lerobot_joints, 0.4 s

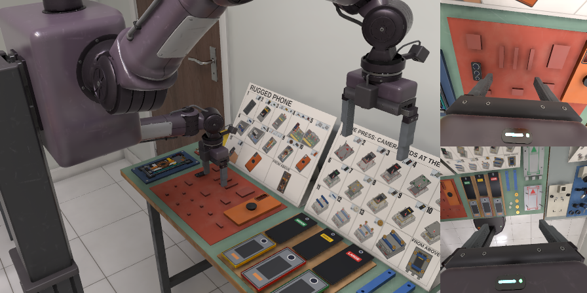R joints -11 133 3 102 -69 38 115, 426 -447 453, 0 0 -100, 0 -100 0, 110. L joints 8 1 -2 77 -18 -85 20, 488 201 43, 0 0 -100, 1 -100 0, 90. Torso joints 855. Base. Camera -194 -896 838, 48 74 -47, 82 -57 -6
{"right_j1.pos": -10.7, "right_j2.pos": 132.6, "right_j3.pos": 3.1, "right_j4.pos": 102.5, "right_j5.pos": -68.5, "right_j6.pos": 38.1, "right_j7.pos": 115.4, "right_grip.pos": 100, "left_j1.pos": 8.3, "left_j2.pos": 1.4, "left_j3.pos": -1.6, "left_j4.pos": 77.2, "left_j5.pos": -18.0, "left_j6.pos": -85.4, "left_j7.pos": 19.8, "left_grip.pos": 82, "t1.pos": 854.5, "forward.pos": 0.0, "left.pos": 0.0, "turn_left.pos": 0.0}

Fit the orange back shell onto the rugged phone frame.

{"right_j1.pos": -10.7, "right_j2.pos": 132.6, "right_j3.pos": 3.2, "right_j4.pos": 102.5, "right_j5.pos": -68.5, "right_j6.pos": 38.1, "right_j7.pos": 115.5, "right_grip.pos": 100, "left_j1.pos": 12.2, "left_j2.pos": -2.0, "left_j3.pos": -14.1, "left_j4.pos": 72.4, "left_j5.pos": -11.8, "left_j6.pos": -84.6, "left_j7.pos": 26.5, "left_grip.pos": 82, "t1.pos": 854.5, "forward.pos": 0.0, "left.pos": 0.2, "turn_left.pos": 0.0}
